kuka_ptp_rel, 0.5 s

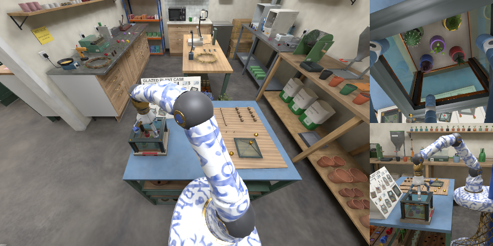R joints -35 35 10 81 -6 65 2, 457 350 1047, 0 0 -100, 73 68 0, 126, tips 0 -69 147, 64 35 148, -62 34 149. Torso joints 583. Base. Head 0 49. Camera 19 151 1605, 66 0 -75, 0 -100 0

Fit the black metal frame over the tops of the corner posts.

PTP_REL {A1 -0.04, A2 -0.23, A3 0.03, A4 0.33, A5 0.01, A6 -0.12, A7 0.09}
GRIP(142.1)
